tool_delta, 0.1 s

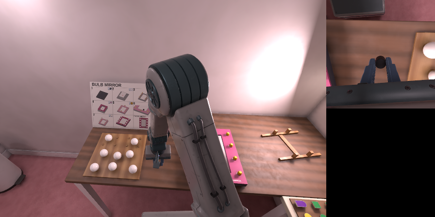R -23 702 384, -1 100 0, -100 -1 -4, 21. Base. Camera 782, 0 67 75, 100 0 0

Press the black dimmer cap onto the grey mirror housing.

R511446498501500502479 B500500500
